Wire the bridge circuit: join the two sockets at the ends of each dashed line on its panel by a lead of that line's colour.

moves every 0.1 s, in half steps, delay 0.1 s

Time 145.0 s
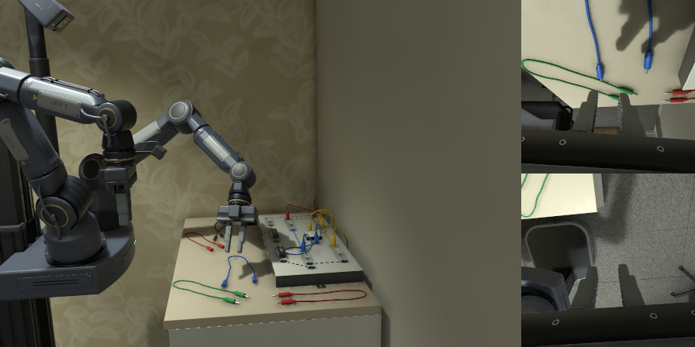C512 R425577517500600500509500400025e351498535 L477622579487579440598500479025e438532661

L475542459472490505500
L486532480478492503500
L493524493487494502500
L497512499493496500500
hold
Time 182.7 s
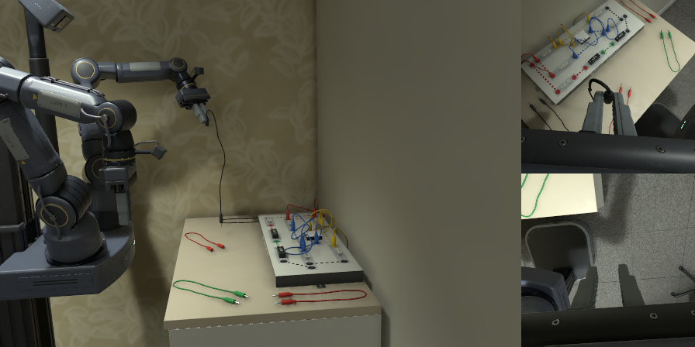C512 R425577517500600500509500400025e351498535 L454539682545576454429500429011e353495684

hold
hold
hold
hold
hold
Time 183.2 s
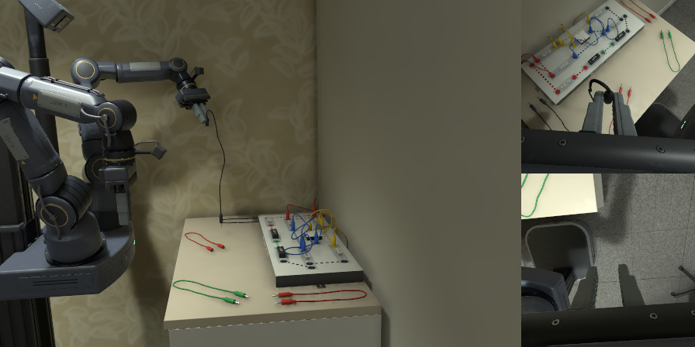C512 R425577517500600500509500400025e351498535 L454539682545576454429500429011e353495684

hold
hold
hold
hold
hold
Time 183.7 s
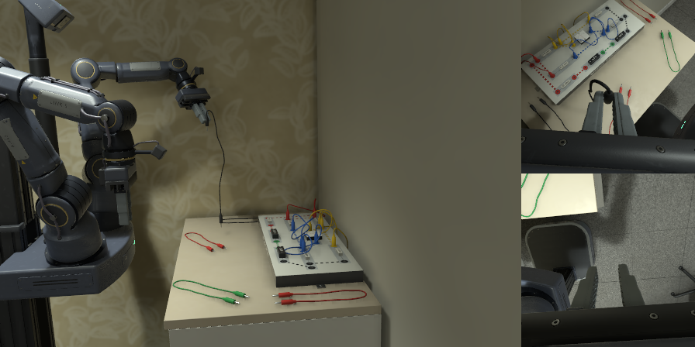C512 R425577517500600500509500400025e351498535 L454539682545576454429500429011e353495684

L494494477
L491490451
L485488421502498499500e468500481
L483488400
L481490390500498500500
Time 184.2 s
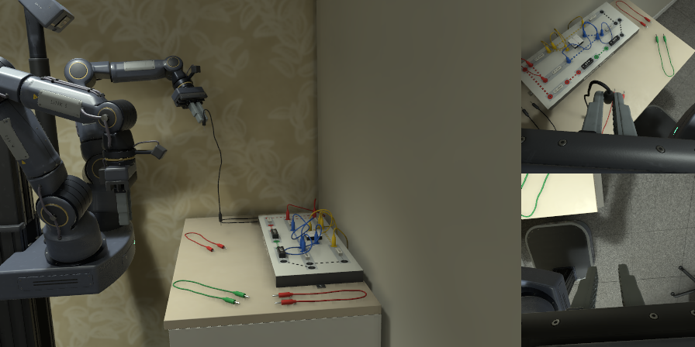C512 R425577517500600500509500400025e351498535 L452537670546577455430500429011e349495682

L481492390
L483500393
L484512392499498498500
L487526393
L495536400498498501500
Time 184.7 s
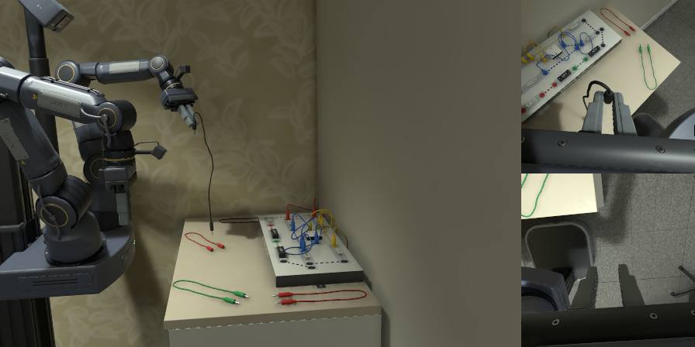C512 R425577517500600500509500400025e352498535 L448538641547577456431501427011e344496681

L519544407498492501500
L544542419500484500500
L559534431500482500500
L570522443497480499500
L580520448497478499500
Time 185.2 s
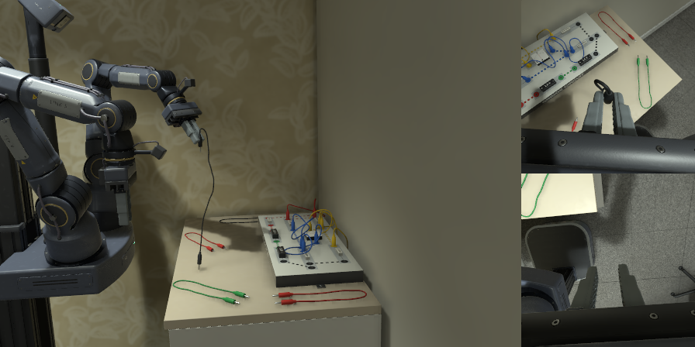C512 R425577517500600500509500400025e351498535 L457548618551577462439500421011e363496689

L590522448499476498500
L595528452501474497500
L597534454500472500500
L594540460500474500500
L596546464500474500500
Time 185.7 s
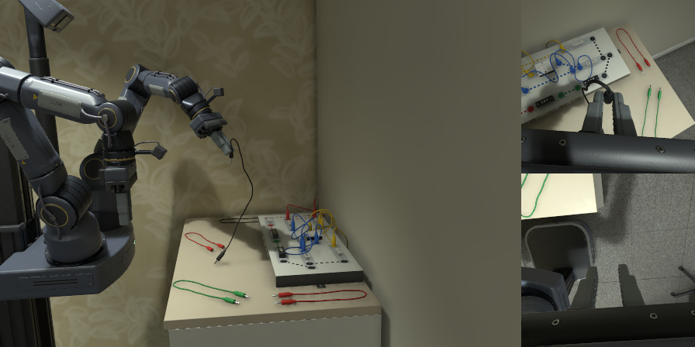C512 R425577517500600500509500400025e351498535 L481556605558577473458500409011e399502686

L592550469501474497500
L590556472502474499500
L590558472500474500500
L590560472500472500500
L587558472501474497500
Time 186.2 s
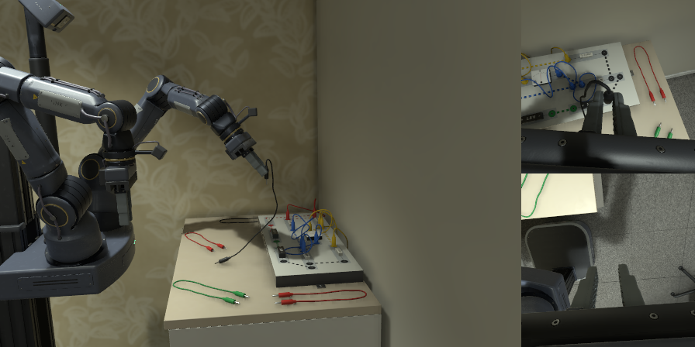C512 R425577517500600500509500400025e351498535 L506570595562577487480500402011e421512667

L586558470501474497500
L583562470502474499500
L576564473502476499500
L560578478500474500500
L540592487499474498500e530586434
